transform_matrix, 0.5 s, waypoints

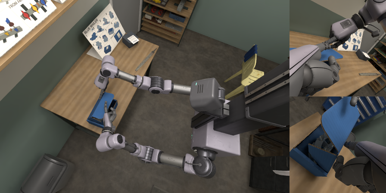R 730 -133 1015, 20 -26 -94, 14 96 -23, 0, tips 32 78 96, 30 141 100, 5 40 64, -11 37 58, -27 36 54. L 566 34 1058, -45 -78 -44, -88 47 7, 0, tips 31 -83 87, 30 -143 97, 5 -40 64, -11 -38 59, -27 -36 54. Base. Camera 421 304 1940, 1 -43 -90, -97 -24 10
right matrix: -0.968 0.145 0.203 0.730 0.090 0.962 -0.258 -0.133 -0.233 -0.232 -0.944 1.015; gripper: 0.000; thumb: 0.032 0.078 0.096; index: 0.030 0.141 0.100; middle: 0.005 0.040 0.064; ring: -0.011 0.037 0.058; little: -0.027 0.036 0.054
left matrix: -0.155 -0.878 -0.452 0.566 -0.413 0.474 -0.778 0.034 0.897 0.066 -0.436 1.058; gripper: 0.000; thumb: 0.031 -0.083 0.087; index: 0.030 -0.143 0.097; middle: 0.005 -0.040 0.064; ring: -0.011 -0.038 0.059; little: -0.027 -0.036 0.054
base: 0.000 0.000 0.000

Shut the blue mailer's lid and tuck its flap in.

right matrix: -0.968 0.089 0.234 0.722 0.018 0.957 -0.290 -0.131 -0.250 -0.277 -0.928 1.012; thumb: 0.033 0.078 0.096; index: 0.032 0.149 0.088; little: -0.027 0.036 0.055
left matrix: -0.189 -0.875 -0.446 0.547 -0.389 0.484 -0.784 0.031 0.902 0.026 -0.432 1.012; index: 0.031 -0.143 0.097; ring: -0.011 -0.038 0.060
